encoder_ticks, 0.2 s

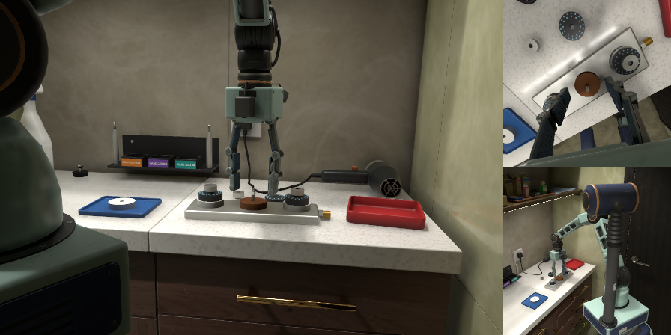R joints 12 39 32 95 -25 53 19, 545 94 929, 0 -1 -100, 18 -98 1, 69. Torso joints 359. Base. Camera -93 -360 1107, 80 57 -19, 59 -81 2
2189,2493,2413,3131,1758,2655,2266,69,359,0,0,2048

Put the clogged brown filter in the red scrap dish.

2181,2510,2401,3139,1748,2629,2274,69,359,0,0,2048
